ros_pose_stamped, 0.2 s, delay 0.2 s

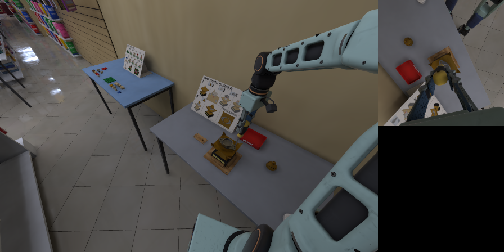R 478 68 311, 0 0 -100, -78 62 0, 31. Base. Camera -4 162 750, 66 23 -72, 34 -94 0
pose: {position: {x: 0.4776, y: 0.0681, z: 0.3108}, orientation: {x: 0.433, y: -0.901, z: 0.001, w: 0.002}}
gripper: {position: 0.0305}
base: {forward: 0.0000, left: 0.0000, turn_left: 0.000}

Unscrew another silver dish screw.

pose: {position: {x: 0.4803, y: 0.0660, z: 0.3078}, orientation: {x: 0.804, y: -0.594, z: -0.001, w: 0.000}}
gripper: {position: 0.0213}
